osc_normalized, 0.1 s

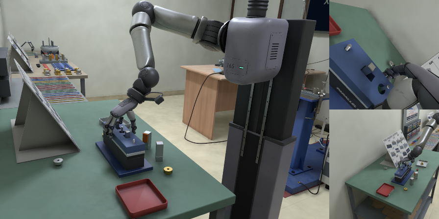R 477 -154 88, 0 0 -100, 99 -15 0, 69, tips 13 -1 105, 20 80 106, 5 80 106, -8 34 55. Base. Camera 886 547 436, -61 -73 -31, -78 63 5

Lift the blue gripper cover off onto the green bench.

[0.000, 0.000, 0.000, 0.000, 0.000, 0.000, -0.50, 0.000, 0.000, 0.000, 0.000, -0.010, 0.000, 0.000, -0.014, 0.000, 0.000, 0.000, 0.000, 0.000, 0.000, 0.000]
